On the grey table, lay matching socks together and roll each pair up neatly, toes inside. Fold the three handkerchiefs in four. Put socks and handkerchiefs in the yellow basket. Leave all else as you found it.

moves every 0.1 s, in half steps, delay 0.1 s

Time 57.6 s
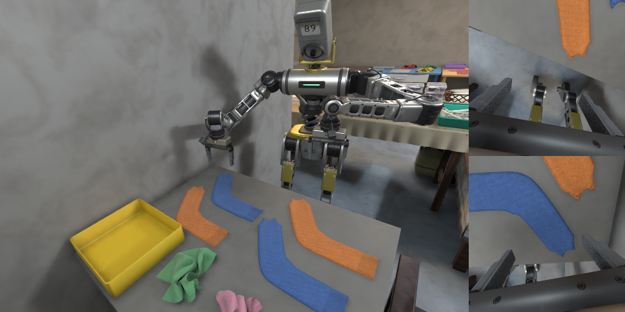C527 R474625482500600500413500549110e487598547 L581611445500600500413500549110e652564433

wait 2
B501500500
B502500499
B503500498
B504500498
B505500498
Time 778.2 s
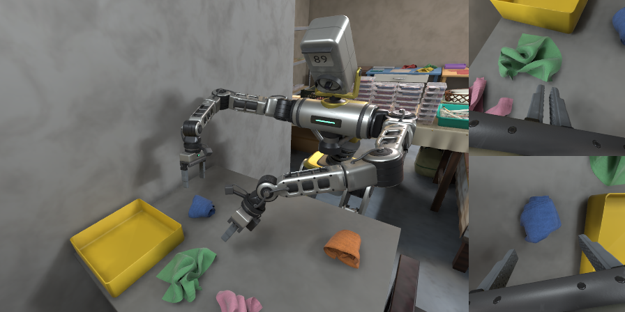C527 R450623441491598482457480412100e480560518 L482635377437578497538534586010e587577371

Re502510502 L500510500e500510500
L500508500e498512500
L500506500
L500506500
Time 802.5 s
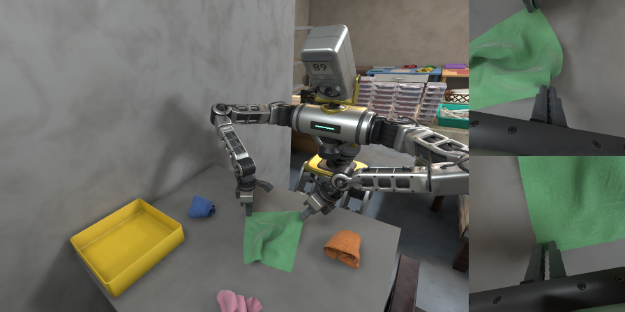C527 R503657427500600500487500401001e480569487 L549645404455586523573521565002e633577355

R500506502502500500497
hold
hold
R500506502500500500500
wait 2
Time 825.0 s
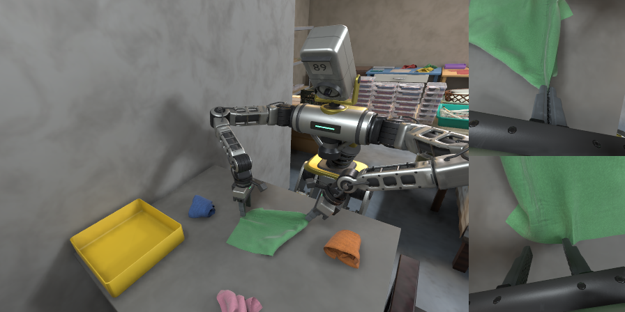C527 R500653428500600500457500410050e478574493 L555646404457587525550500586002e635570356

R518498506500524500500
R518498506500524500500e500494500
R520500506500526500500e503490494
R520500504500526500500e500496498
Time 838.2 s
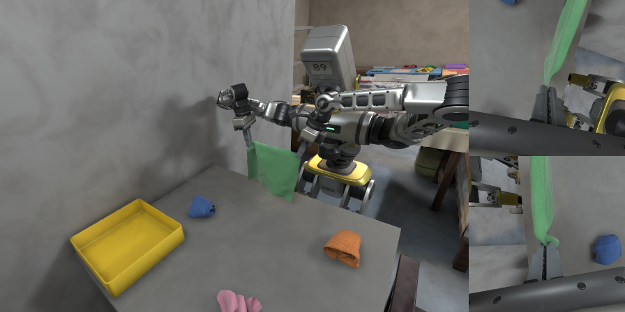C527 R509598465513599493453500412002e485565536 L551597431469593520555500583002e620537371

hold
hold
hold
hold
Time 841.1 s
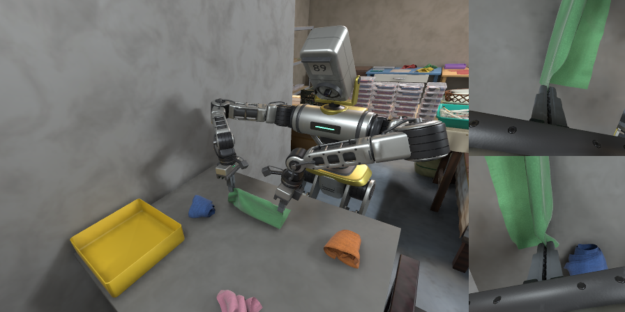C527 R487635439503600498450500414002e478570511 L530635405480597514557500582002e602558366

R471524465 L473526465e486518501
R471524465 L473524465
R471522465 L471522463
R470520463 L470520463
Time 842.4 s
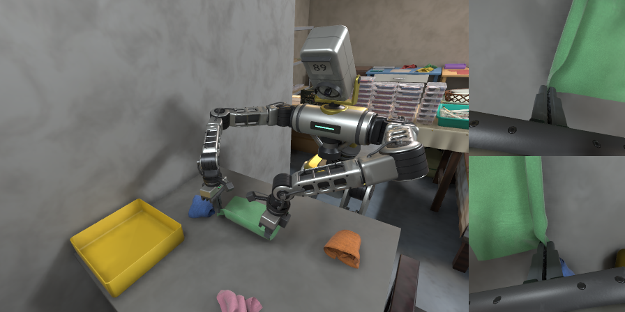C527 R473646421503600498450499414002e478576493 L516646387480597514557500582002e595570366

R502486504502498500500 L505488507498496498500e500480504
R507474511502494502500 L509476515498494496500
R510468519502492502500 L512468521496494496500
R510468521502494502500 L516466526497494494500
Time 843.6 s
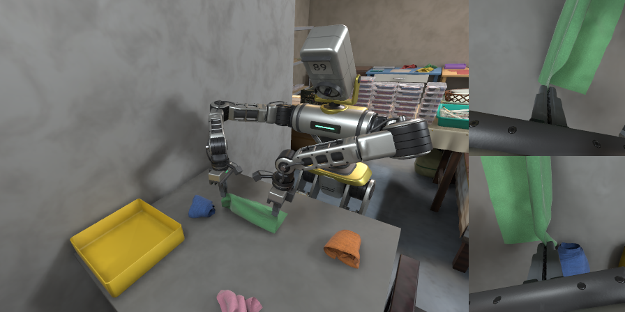C527 R480636434500600500457500410002e478570505 L525636403485598509549500587002e595558369

R513502527 L519502534
R512506523 L517506530
R512512521 L516512526
R512522519 L514522523
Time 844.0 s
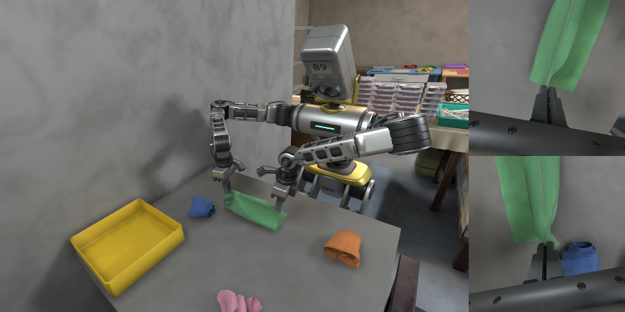C527 R482637439500600500457500410002e478571510 L529637410485598509549500587002e595556370

R510530519 L514532523
R508538517 L514540523
R509542515 L512540519e483510508
R505534511 L509532513e485502511
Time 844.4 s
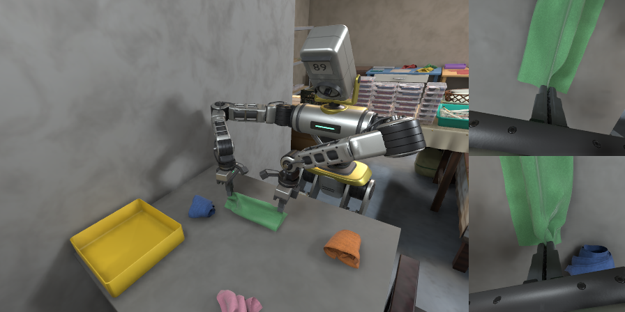C527 R485643443500600500457500410002e478573513 L532643414485598509549500587002e593557371

R503522506 L505520507e489504507
L502510502e496506502
Le498504500
hold
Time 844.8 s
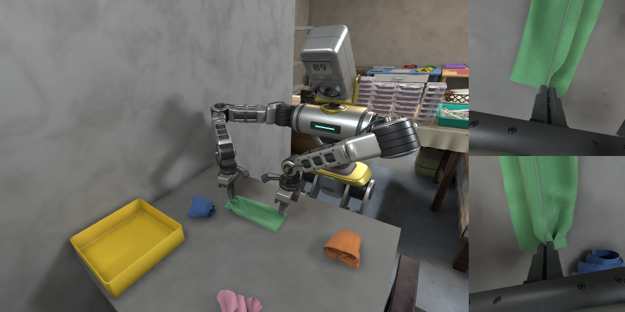C527 R485648445500600500457500410002e478576514 L533648416485598509549500587002e591558372

hold
R496498498 L496494496
R493494493 L493488491
R487488485 L486480483498502498500
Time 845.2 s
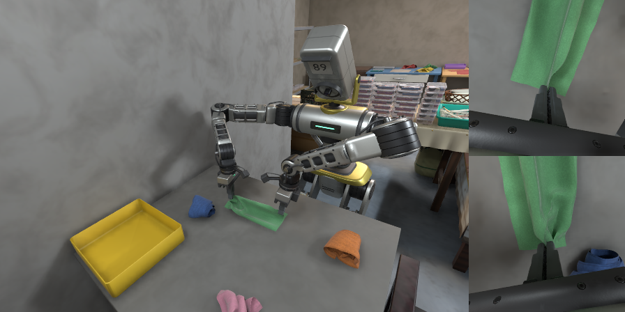C527 R485648444500600500457500410002e478575514 L533648416485598509549500587002e591558372

R484486478 L478474474
R482486474500502500500 L477474472498502498500
R482486474e501486474 L477478472498502498500
R480488476500502500500e500486476 L475482471498502498500
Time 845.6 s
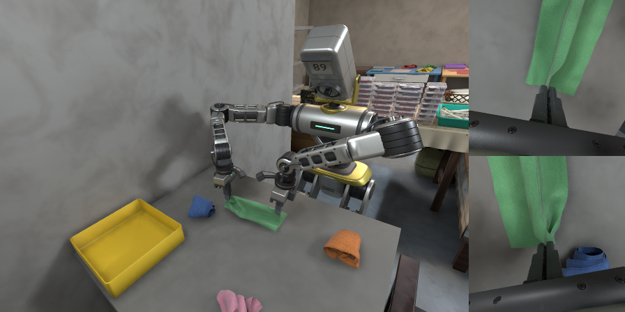C527 R482645439500600500456500410002e477574510 L528643410486599508550500586002e592558372

R480492474500502500500e499498474 L475484469498502498500
R480496474500502500500e499502472 L477488470
R480498474e501500474 L477494470498502500500
R481498472 L475500467
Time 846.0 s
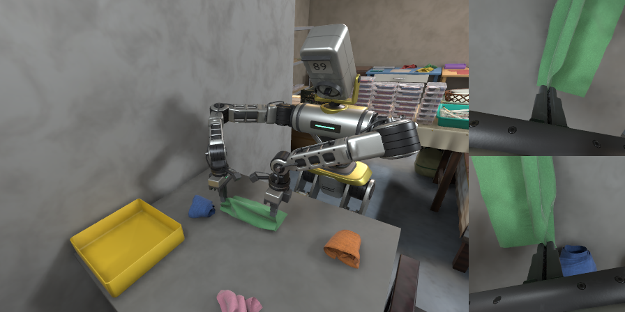C527 R477644434500600500455500411002e477573505 L523640404488599507551500586002e591559372

R481502472 L471502465
R479508470 L472510461
R477510468 L472514459
R479510470 L475516463e487516505
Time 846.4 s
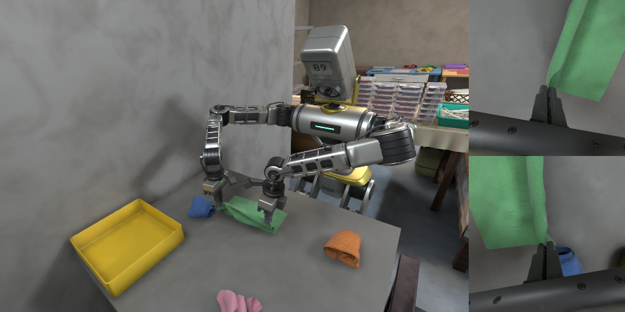C527 R473644428500600500455500411002e478574499 L517641396488599507552500586002e589563372

R484508476500502502500 L481512472
R495504491 L493504489
R503502506500500500500 L506496505
R514500519 L516488522
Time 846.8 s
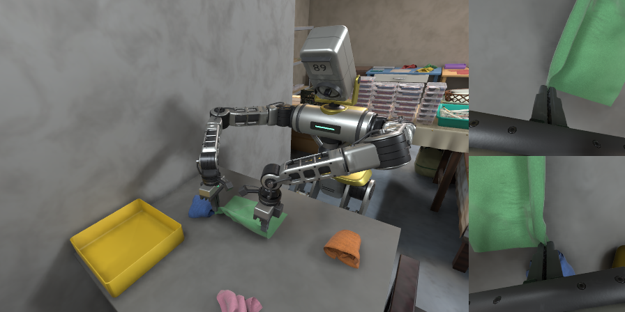C527 R470646424500600500454500411002e478575494 L514643391488599507552500586002e588566372

R521498530 L523484534
R521498532 L526488539
R519500530 L526494539
R518502526e499490526 L527502537
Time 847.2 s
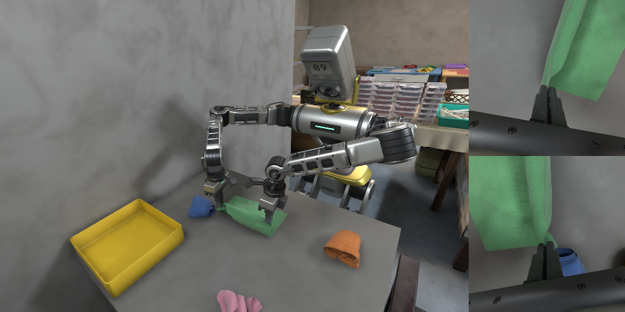C527 R475646430500600500454500411002e477575499 L519640398488599506552501586002e590562372

R518504524 L525506535
R516508524 L525512535e497488506
R516510522 L523516532
R514512519 L519518530500502498500
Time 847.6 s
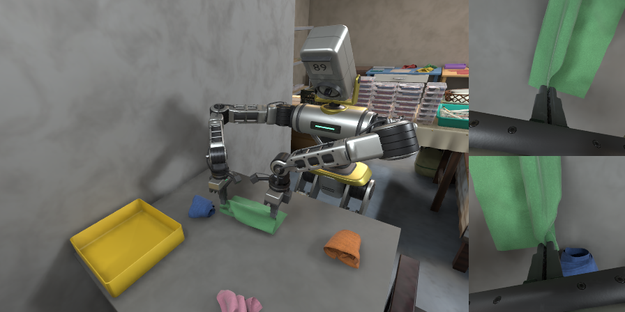C527 R478647435500600500454500411002e477574504 L524642406488599507552501586002e590559372

R514514519 L518522526
R512520519 L518528526
R510522517 L516530524
R509516511 L511526515
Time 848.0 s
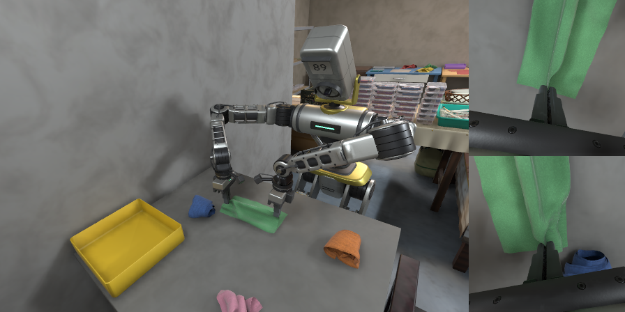C527 R481650439500600500454500411002e477575508 L528647412489599507552500585002e589560373

R505510507 L505518507
L504508504
hold
R500500500
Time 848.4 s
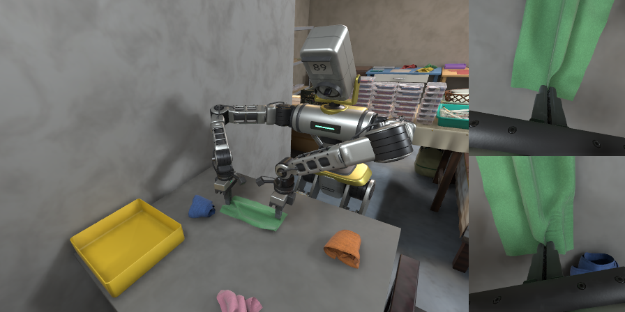C527 R482652441500600500454500411002e477576509 L529650413489599507552500585002e588561373

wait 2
R502500504500502500500 L500502500
R503502506500504500500 L504506502498502498500
R507506511500506500500 L505510507497504494500
R509510515500508500500 L507516507495504491500
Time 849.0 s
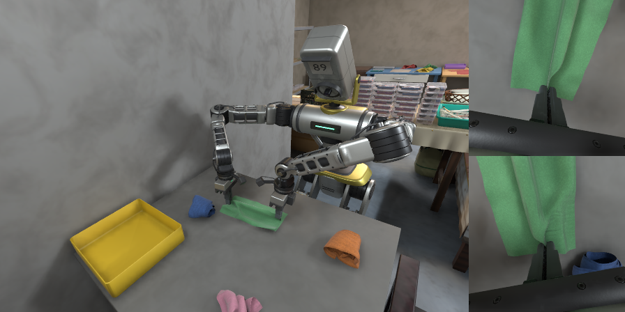C527 R482652441500600500453500412002e477576510 L530651414489599506553500585002e588562374

R509514515500508500500 L507520507493504489500e476504520
R505514511500508500500 L506520505491504487500e474504524
R503512506500506500500 L504516502493504489500e480504518
R502510504500504500500 L504516500497502494500
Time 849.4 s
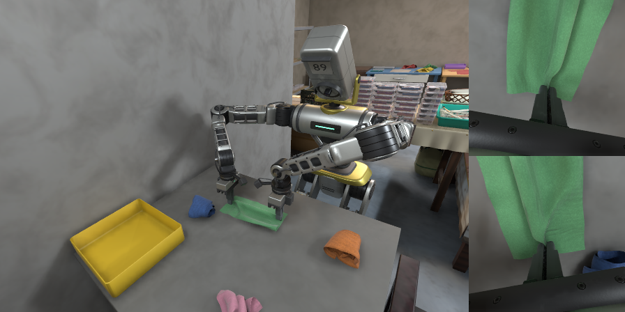C527 R484655444500600500448500415002e477577512 L531654415497600502555500583002e583562377

L504512498
hold
L502508496498500498508
hold
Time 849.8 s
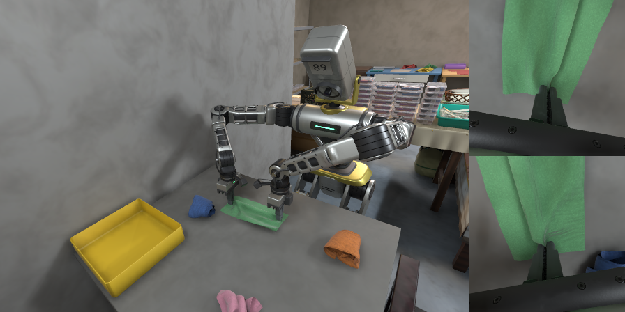C527 R484656445500600500446500416002e477578512 L531655416499600500556500583003e581563379

L502506498
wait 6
R498502500
hold
hold
R500502500
L500502498
hold
hold
R503502506500500500516 L506504505500500500514
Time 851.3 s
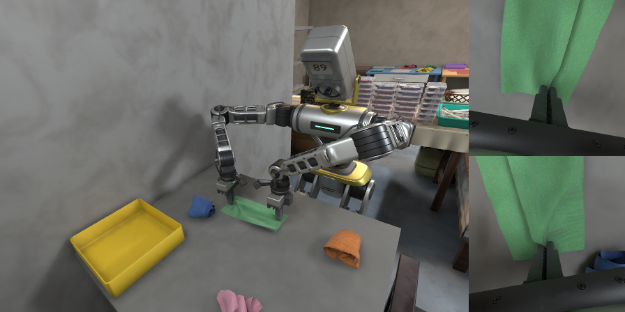C527 R484656444500600500446500416002e477578512 L531655416499600500556501583004e581563379

R507502511 L511504511
R507500509
hold
R500500500
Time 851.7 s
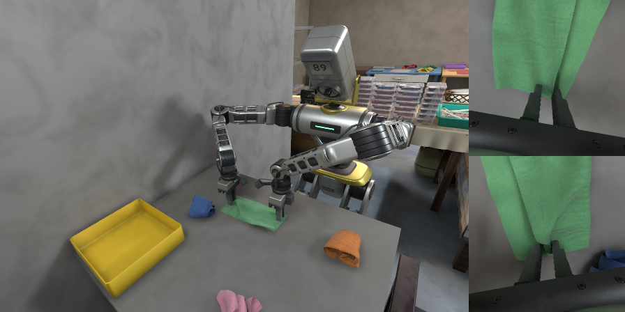C527 R485656446500600500446500416018e477578514 L533656417499600500556501583018e581563379

hold
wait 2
R505500507500500500515 L505500507500500500516
R509500511 L509500513
R507500509
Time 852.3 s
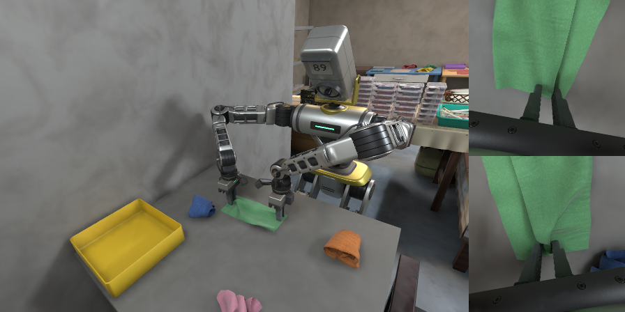C527 R486656446500600500446500416018e478578514 L533656417500600500556501583020e581563379

R502500504
L500500500
hold
hold
hold
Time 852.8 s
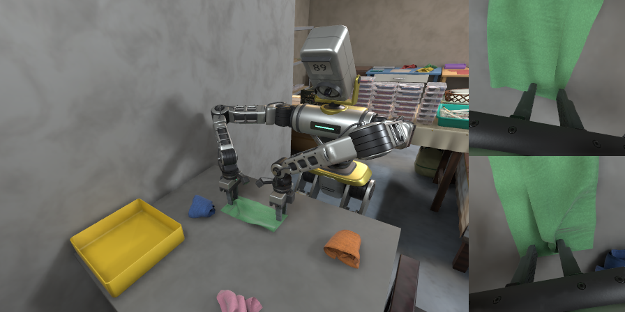C527 R487656448500600500446500416033e478578516 L534655419499600500556501583034e581562380

hold
R503500506500500500517 L505500507500500500516
R509500511 L509500511
R507500509 L505500509
L502500504
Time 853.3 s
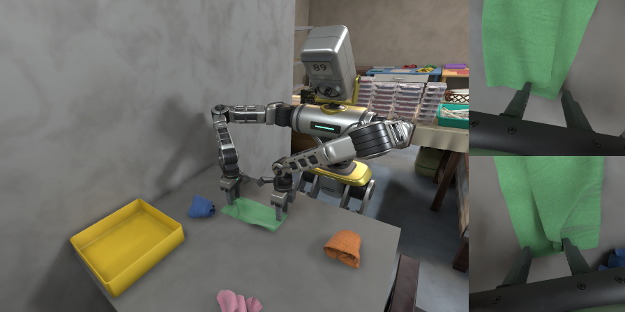C527 R488656449500600500446500416050e478578517 L535655420499600500556501583050e581562380

hold
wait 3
R500492500 L500494500
R498482500 L500486498
R494468499 L502472498
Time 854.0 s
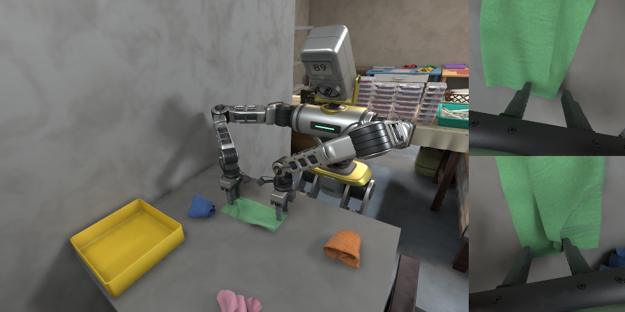C527 R488655449500600500446500416050e478578517 L535655420499600500556501583050e581562380

R494458501500500498500 L504464496502500500500
R492460501495500489500 L507464495507500509500e530476481
R490466501488500481500 L507470491512500517500e545478468
R488472503486500479500 L509472487516500522500
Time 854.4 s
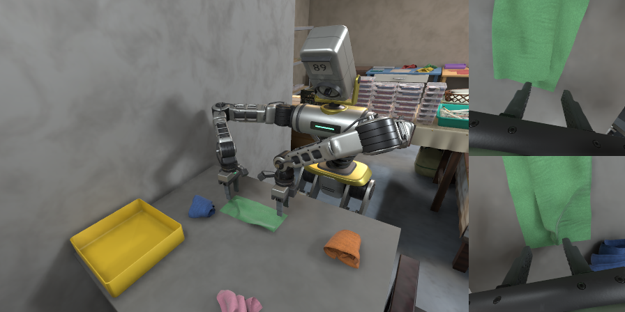C527 R486648449503600499446500416050e479576520 L536648420497600502556500583050e585558378

R487474505486500479500 L512474483516500522500
R487478507486500477500 L512476479516500522500
R485482509484500476500 L514480479516500522500
R483486510484500476500 L514484475516500522500
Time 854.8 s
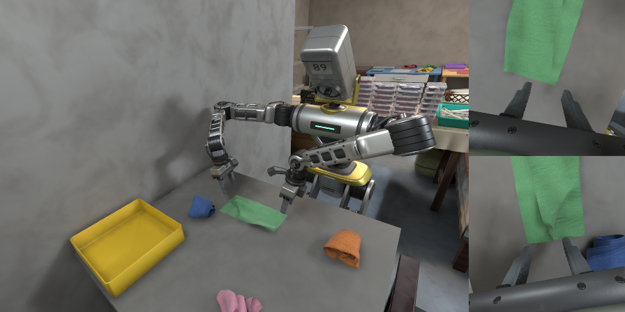C527 R484642450517598489446500416050e481577528 L538643417483598512556500583050e598556368

R483490510486500479500 L517488472514500519500
R485494509492500483500 L512492477511500515500
R489498505495500489500 L507496487507500511500
L503498494
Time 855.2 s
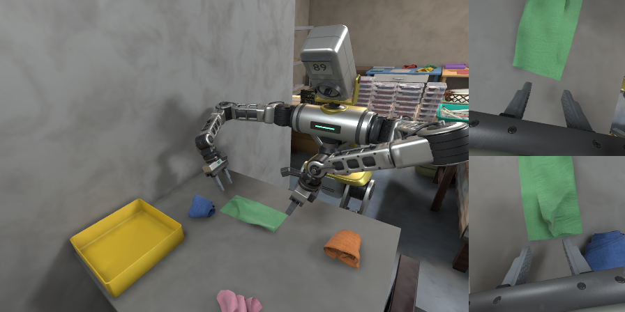C527 R480640452533592479447500416050e482579532 L541640411468592522556500583050e613559361

L502500496
hold
hold
R502500500498500504473 L500500502500500498460
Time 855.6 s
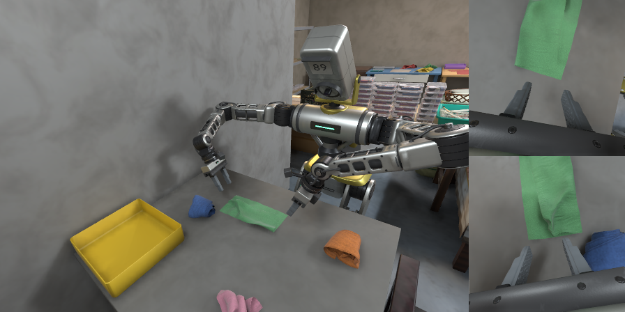C527 R480640453536591478447501416050e482579533 L542640410465591524556500583050e615560360

R504500500495502508500 L500500504498500496460
R506500499492502515500 L499502508497500494466e479488510
R508500499488502521500 L499502510495500493500
R510500497486502523500 L501504510493500491500
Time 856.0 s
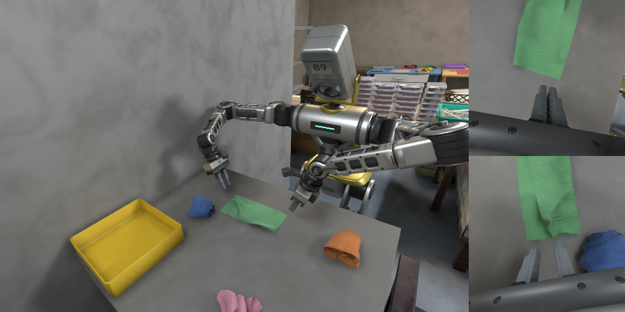C527 R481640452528592474446492416023e483579535 L541640411468592523556499583003e613559361

R511500495488502523500 L501506512493500489500
R513502495487502525500 L499508512493502489500
R515502495487502525500 L499508512493500491500
R517502496486502523500 L499510512493500491500
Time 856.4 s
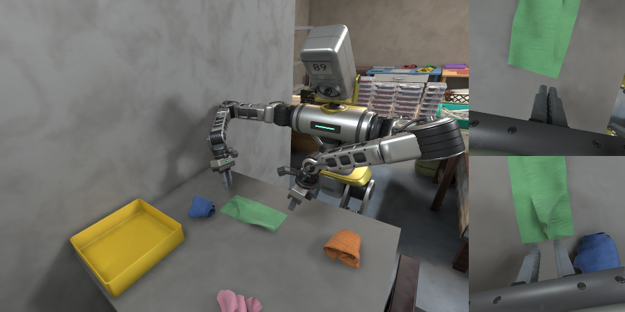C527 R483640452513593465447477418023e486580542 L541641413474595519557499582003e607557364

R515502493486502523500 L499512512493500491500
R515504493487502525500 L499512512495500491500
R517504494487502525500 L497512512495500491500
R517504494488502523500 L497514512493500491500
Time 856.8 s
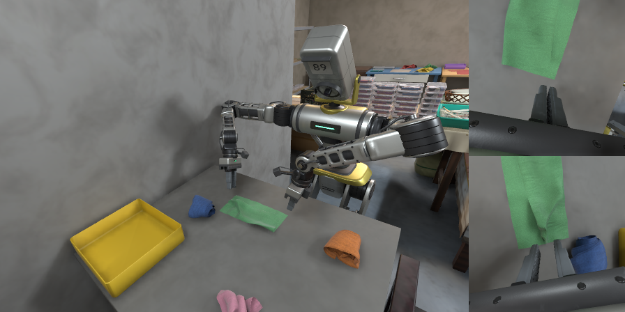C527 R486640450496590456452460422023e489581546 L541643416481597514557500582003e601556367

R517504492488502523500 L497516512493500489500
R519504492488502521500 L497516512493500489500
R521508490490502517500 L497516514493500489500
R523520488493500511500 L497520514491500489500
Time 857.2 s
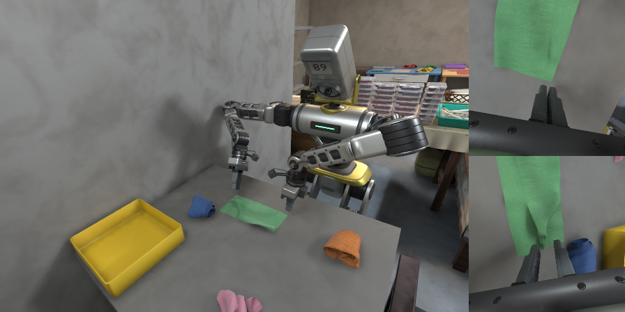C527 R490641449481583448459445427023e490582547 L540647418488599509557499582003e593556371

R525532486 L495524514491500487500
R521542490e481504470 L495530512491500487500e459510532
R515544493 L497532508493500489500
R506532497 L500526502495500493500
